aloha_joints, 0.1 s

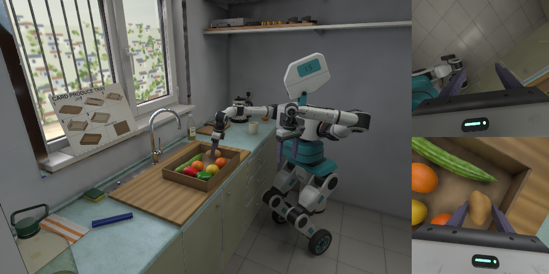R joints 99 17 -91 57 -96 95 -98, 628 -173 68, 15 -14 -98, -69 -73 0, 67. L joints 134 48 -114 97 119 -97 134, 439 262 173, 0 0 -100, 100 -1 0, 89. Torso joints 214. Base. Camera 1331 1089 761, -43 -83 -37, -88 47 -3
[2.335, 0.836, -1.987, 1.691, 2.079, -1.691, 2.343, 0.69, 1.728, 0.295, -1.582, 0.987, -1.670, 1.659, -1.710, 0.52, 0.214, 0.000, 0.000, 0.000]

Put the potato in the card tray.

[2.335, 0.837, -1.987, 1.692, 2.079, -1.691, 2.344, 0.69, 1.700, 0.302, -1.592, 0.996, -1.683, 1.629, -1.703, 0.63, 0.214, 0.000, 0.000, 0.000]
